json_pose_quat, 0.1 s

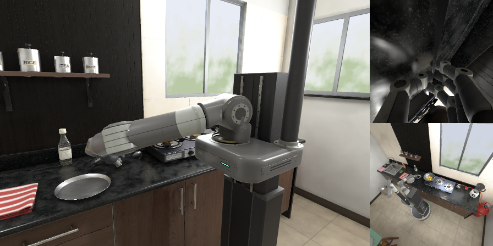R 294 -685 871, -52 -65 -55, 15 -71 69, 0, tips 0 -8 174, 30 6 177, 0 16 178, -30 -4 172. Base. Camera 585 495 1346, -54 -81 -21, -83 55 1
{"arm": {"position": [0.294, -0.685, 0.871], "rotation": [0.380, 0.881, -0.034, -0.282], "gripper": 0.000, "thumb": [0.000, -0.008, 0.174], "index": [0.030, 0.006, 0.177], "middle": [0.000, 0.016, 0.178], "ring": [-0.030, -0.004, 0.172]}, "base": [0.000, 0.000, 0.000]}

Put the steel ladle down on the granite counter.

{"arm": {"position": [0.292, -0.683, 0.871], "rotation": [0.360, 0.902, -0.021, -0.239], "gripper": 0.024, "thumb": [0.000, -0.021, 0.175], "index": [0.030, 0.020, 0.178], "middle": [0.000, 0.025, 0.178], "ring": [-0.030, 0.013, 0.176]}}
